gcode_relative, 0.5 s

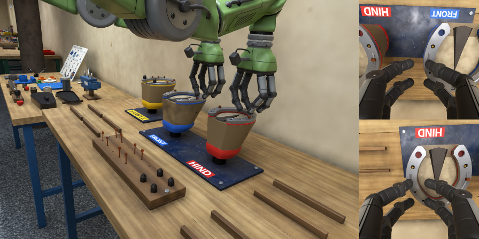R 587 -143 172, 0 -1 -100, 1 100 -1, 18, tips 18 -17 147, 18 17 147, -18 16 147, -18 -16 147. L 588 28 171, 0 0 -100, 0 100 0, 17, tips 18 17 146, 18 -17 146, -18 -16 147, -18 16 146. Base. Camera 58 -527 346, 58 74 -33, 80 -60 6

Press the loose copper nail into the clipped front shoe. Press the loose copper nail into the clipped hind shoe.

T1 G91 G1 X-2.2 Y0.7 Z-11.3 A0.0 B0.0 C0.0 S17.8
T2 G91 G1 X-1.8 Y0.6 Z-11.7 A-0.1 B0.0 C-0.1 S17.9
